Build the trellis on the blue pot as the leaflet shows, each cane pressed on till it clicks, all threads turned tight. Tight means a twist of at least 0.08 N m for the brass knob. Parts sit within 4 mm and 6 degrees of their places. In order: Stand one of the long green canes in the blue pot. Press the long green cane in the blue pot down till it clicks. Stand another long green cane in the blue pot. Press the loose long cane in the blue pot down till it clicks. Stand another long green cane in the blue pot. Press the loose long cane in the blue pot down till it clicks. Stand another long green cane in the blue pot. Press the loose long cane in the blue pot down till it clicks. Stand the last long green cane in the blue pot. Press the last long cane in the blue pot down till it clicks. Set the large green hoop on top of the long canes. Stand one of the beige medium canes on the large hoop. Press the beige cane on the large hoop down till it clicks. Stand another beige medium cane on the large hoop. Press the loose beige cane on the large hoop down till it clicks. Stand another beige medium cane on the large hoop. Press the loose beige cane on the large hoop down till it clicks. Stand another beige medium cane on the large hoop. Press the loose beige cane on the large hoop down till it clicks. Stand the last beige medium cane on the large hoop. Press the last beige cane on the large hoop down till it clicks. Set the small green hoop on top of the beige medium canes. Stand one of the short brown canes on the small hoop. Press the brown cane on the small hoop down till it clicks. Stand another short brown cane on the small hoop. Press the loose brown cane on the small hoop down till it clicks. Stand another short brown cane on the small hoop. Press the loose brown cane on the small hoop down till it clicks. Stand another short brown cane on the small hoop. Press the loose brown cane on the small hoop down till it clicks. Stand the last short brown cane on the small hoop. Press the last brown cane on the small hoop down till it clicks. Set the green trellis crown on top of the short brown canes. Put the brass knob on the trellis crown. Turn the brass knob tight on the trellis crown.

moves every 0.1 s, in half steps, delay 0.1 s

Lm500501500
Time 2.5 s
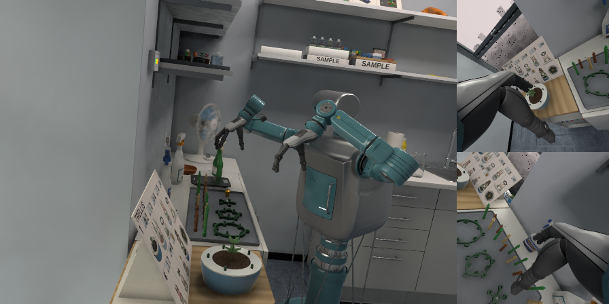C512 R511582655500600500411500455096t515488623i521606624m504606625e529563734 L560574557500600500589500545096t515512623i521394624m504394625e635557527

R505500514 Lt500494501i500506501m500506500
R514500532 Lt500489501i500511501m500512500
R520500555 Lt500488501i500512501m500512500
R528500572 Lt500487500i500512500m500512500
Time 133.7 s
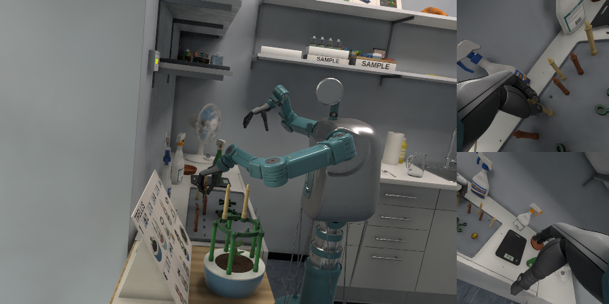C512 R544569749500600500400500508096t515488623i521606624m504606625e598562799 L490635652497600501597504478003t516462625i522444625m504445624e551586582

L500484500
L500458500
L501430492500498500500
L506412478499496498500
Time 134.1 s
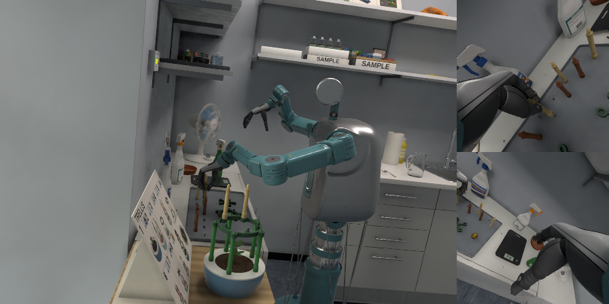C512 R544569749500600500400500508096t515488623i521606624m504606625e598562799 L490629652496600501597504478003t515462625i522444626m504445624e551584581

L512408456499492498500
L520416436502490499500
L524432418502486499500e527462436
L527446406500484500500
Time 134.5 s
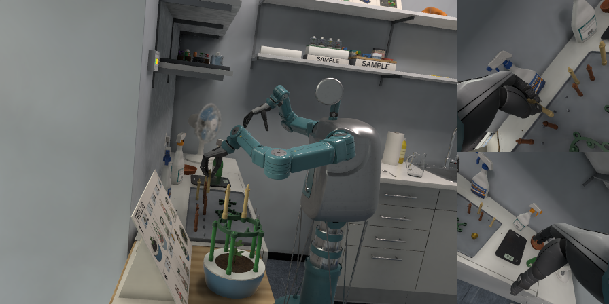C512 R544569749500600500400500508096t515488623i521606624m504606625e598562799 L494609639497600501599503485003t515462625i522444626m504445624e554574571

L530454402500484500500
L528460400499484498500
L528462400500482497500
L530462399500480497500
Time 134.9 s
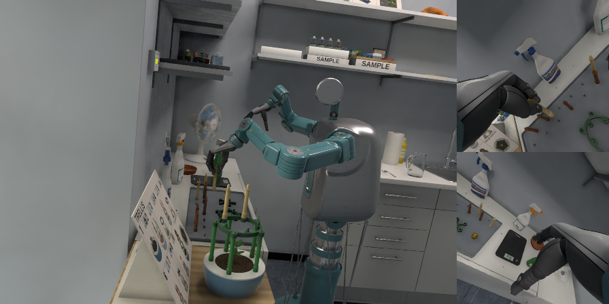C512 R544569749500600500400500508096t515488623i521606624m504606625e598562799 L500600618497600501600503498003t515462625i522444626m504445624e564569556

L530462399500480500500
L530462399500480500500
L530462399499478498500
L530460399499478498500
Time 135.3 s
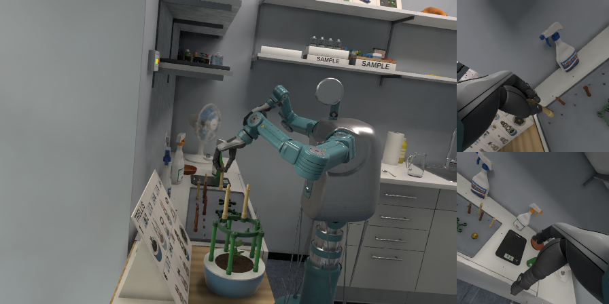C512 R544569749500600500400500508096t515488623i521606624m504606625e598562799 L507592596497600501599503513003t515462625i522444626m504445624e578565545

L528460400500478497500
L530462399502478499500
L530462399500478500500
L530462399500478500500
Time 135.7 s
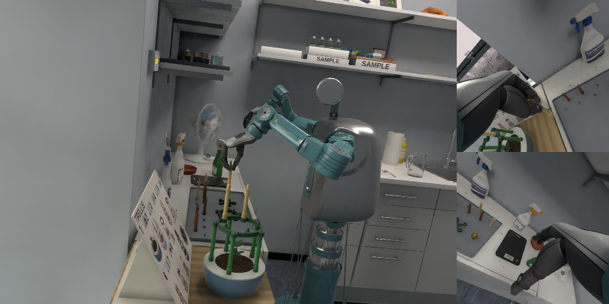C512 R544569749500600500400500508096t515488623i521606624m504606625e598562799 L513583575497600501596502529003t515462625i522444626m504445624e592560538

L528462400499478498500
L530462399499478498500
L530462399500478500500
L530460399500478500500
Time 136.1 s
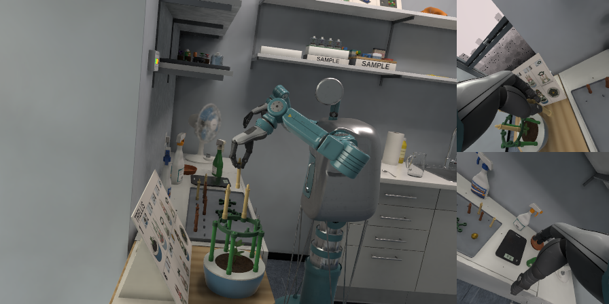C512 R544569749500600500400500508096t515488623i521606624m504606625e598562799 L519575553497600501590502544003t515462625i522444626m504445624e604557535

L530460399500480500500
L528462400499482498500
L530464399499482498500
L530466399500482500500
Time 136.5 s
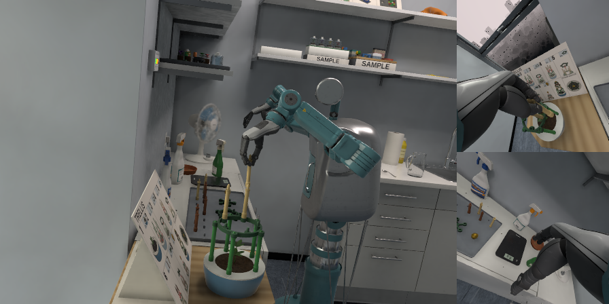C512 R544569749500600500400500508096t515488623i521606624m504606625e598562799 L525568534498600501584501554003t515462625i522444626m504445624e609556534

L529480397500484500500
L530504399500486500500e519504496
L525536412500488500500
L518566437500492500500
